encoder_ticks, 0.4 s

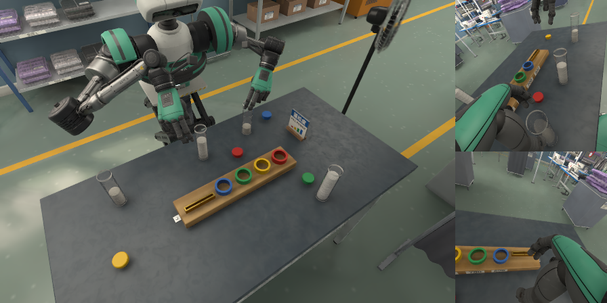R joints 83 50 -51 128 57 -105 93, 478 -138 246, 13 27 -95, 89 -45 -1, 61, tips 15 9 124, 24 85 125, 6 85 125, -10 40 66, -21 39 59. L joints 31 63 -7 132 92 -80 12, 383 166 173, -18 -21 -96, -74 67 -1, 61, tips 15 -9 124, 24 -85 125, 6 -85 125, -10 -40 66, -21 -39 60. Torso joints 218. Base. Camera 1017 -330 786, -56 35 -75, 53 85 0
2991,2621,1468,3506,2700,850,3112,61,15,9,124,24,85,125,6,85,125,-10,40,66,-21,39,59,2398,2761,1974,3554,3089,1136,2185,61,15,-9,124,24,-85,125,6,-85,125,-10,-40,66,-21,-39,60,218,0,0,2048

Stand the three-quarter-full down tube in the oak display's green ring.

2991,2621,1468,3506,2700,850,3112,61,15,8,124,24,85,125,6,85,125,-10,40,65,-22,38,60,2340,2763,1979,3558,3062,1168,2162,61,15,-9,124,24,-85,125,6,-85,125,-10,-41,66,-21,-39,60,218,0,0,2048
